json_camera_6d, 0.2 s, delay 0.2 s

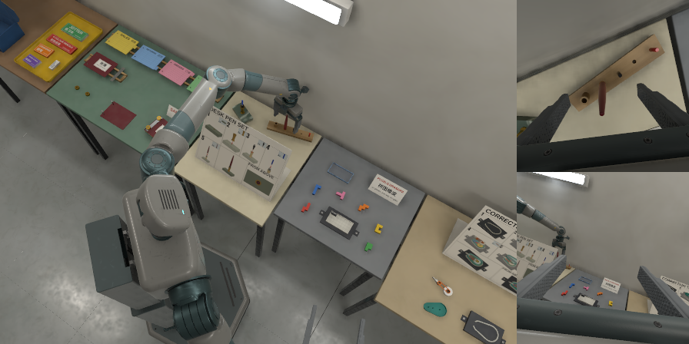R 231 419 1181, 29 -83 47, 96 22 -20, 128. L 130 -237 1935, -3 42 91, 68 67 -29, 120. Base. Camera 1738, 2 -42 -91
{"right": {"position": [0.231, 0.419, 1.181], "rotation": [-0.067, -0.508, -0.859, 0.955, 0.216, -0.202], "gripper": 0.128}, "left": {"position": [0.130, -0.237, 1.935], "rotation": [0.728, -0.612, 0.309, 0.685, 0.669, -0.288], "gripper": 0.120}, "base": [0.000, 0.000, 0.000]}

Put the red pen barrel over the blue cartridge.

{"right": {"position": [0.230, 0.419, 1.181], "rotation": [-0.069, -0.507, -0.859, 0.955, 0.215, -0.203], "gripper": 0.128}, "left": {"position": [0.130, -0.229, 1.955], "rotation": [0.726, -0.617, 0.303, 0.687, 0.668, -0.286], "gripper": 0.120}, "base": [0.000, 0.000, 0.000]}
